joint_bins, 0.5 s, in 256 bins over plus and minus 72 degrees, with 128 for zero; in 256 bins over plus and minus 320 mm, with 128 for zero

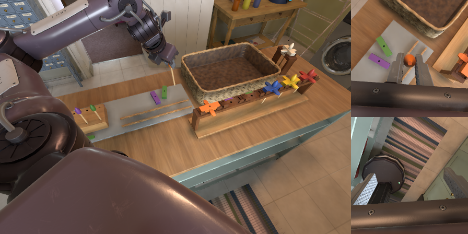R joints 141 50 -142 94 -79 29 122, 496 -363 1176, 0 0 -100, 0 -100 0, 110. L joints 87 81 -71 114 -78 -11 -59, 523 374 1172, 52 0 -85, 0 -100 0, 17. Torso joints 838. Base. Head 36 54. Camera 117 47 1541, 47 35 -81, 59 -80 0

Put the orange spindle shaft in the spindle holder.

128 128 128 128 128 128 128 255 179 86 73 123 118 136 191 0 128 128 128 128 128 128
